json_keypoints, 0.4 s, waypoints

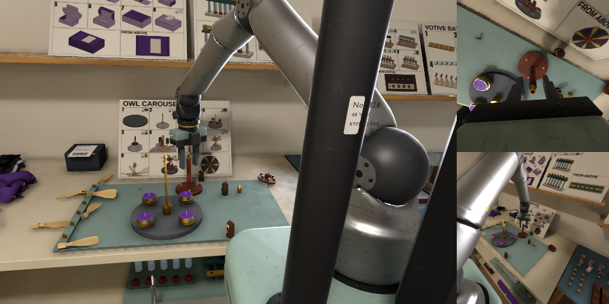R 574 264 908, 0 0 -100, 50 -86 0, 40. Camera -304 291 1295, 92 -17 -36, -16 -99 4
{"arm": {"points": [574.3, 263.4, 1028.2, 559.2, 289.4, 908.2, 589.2, 237.9, 908.1]}}

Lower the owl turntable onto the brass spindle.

{"arm": {"points": [574.3, 263.4, 1033.0, 566.7, 276.4, 913.0, 581.6, 250.8, 913.0]}}
